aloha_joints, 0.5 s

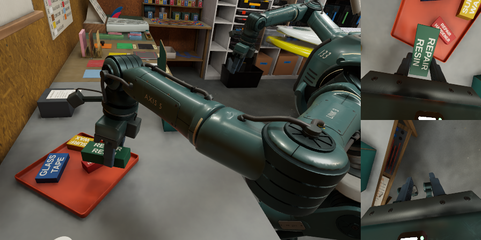R joints 121 42 -114 115 101 -74 68, 436 -157 150, 17 3 -98, 0 -100 -3, 40. L joints 119 85 -116 93 86 -85 34, 423 535 110, 15 9 -98, 45 -89 -1, 41. Torso joints 255. Base. Camera 101 758 460, 46 -70 -54, -80 -59 9
[2.076, 1.489, -2.021, 1.631, 1.506, -1.483, 0.598, 0.38, 2.113, 0.742, -1.986, 2.003, 1.766, -1.293, 1.183, 0.36, 0.255, 0.000, 0.000, 0.000]

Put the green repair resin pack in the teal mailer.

[2.056, 1.521, -1.923, 2.135, 1.501, -1.607, 1.158, 0.35, 2.113, 0.742, -1.987, 2.003, 1.766, -1.293, 1.183, 0.36, 0.255, 0.000, 0.000, 0.000]
